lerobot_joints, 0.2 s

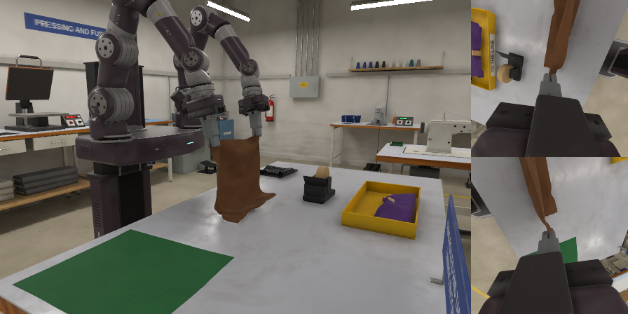R joints -13 13 -5 135 -9 24 -69, 395 -125 1067, 26 0 -97, 97 0 26, 2. L joints -2 -3 22 122 29 26 -111, 392 128 1069, 26 -23 -94, -97 -6 -25, 2. Torso joints 745. Base. Camera 910 -843 1195, -52 83 -19, 85 53 0
{"right_j1.pos": -13.1, "right_j2.pos": 12.7, "right_j3.pos": -5.2, "right_j4.pos": 134.6, "right_j5.pos": -8.8, "right_j6.pos": 23.6, "right_j7.pos": -69.4, "right_grip.pos": 2, "left_j1.pos": -2.2, "left_j2.pos": -3.3, "left_j3.pos": 21.9, "left_j4.pos": 121.9, "left_j5.pos": 29.0, "left_j6.pos": 26.3, "left_j7.pos": -110.7, "left_grip.pos": 2, "t1.pos": 744.9, "forward.pos": 0.0, "left.pos": 0.0, "turn_left.pos": 0.0}

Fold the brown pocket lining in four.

{"right_j1.pos": -13.2, "right_j2.pos": 13.9, "right_j3.pos": -3.2, "right_j4.pos": 137.5, "right_j5.pos": -5.2, "right_j6.pos": 23.2, "right_j7.pos": -72.3, "right_grip.pos": 0, "left_j1.pos": -2.9, "left_j2.pos": -1.8, "left_j3.pos": 23.4, "left_j4.pos": 124.7, "left_j5.pos": 27.0, "left_j6.pos": 26.5, "left_j7.pos": -109.7, "left_grip.pos": 0, "t1.pos": 743.8, "forward.pos": 0.0, "left.pos": 0.1, "turn_left.pos": 0.0}
